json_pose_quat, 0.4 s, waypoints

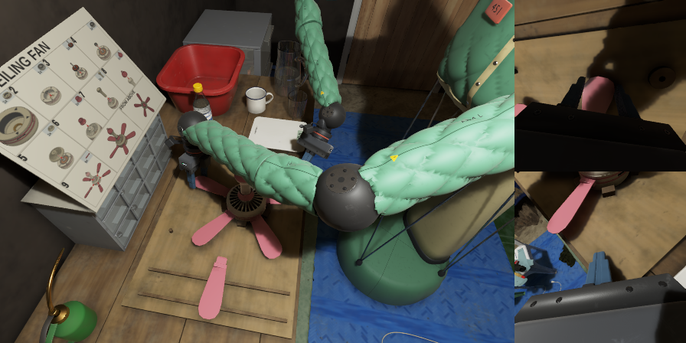R 549 -30 27, 52 49 -70, 68 -73 0, 0. L 900 -12 37, 9 15 -98, -54 -82 -17, 54. Camera 745 593 792, -5 -63 -77, -100 9 -1
{"right": {"position": [0.549, -0.030, 0.027], "rotation": [0.142, -0.858, -0.339, -0.359], "gripper": 0.000}, "left": {"position": [0.900, -0.012, 0.037], "rotation": [0.084, -0.954, 0.287, -0.023], "gripper": 0.054}}

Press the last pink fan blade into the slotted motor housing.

{"right": {"position": [0.548, -0.031, 0.014], "rotation": [0.137, -0.863, -0.340, -0.347]}, "left": {"position": [0.896, -0.010, 0.041], "rotation": [0.084, -0.954, 0.286, -0.022], "gripper": 0.044}}
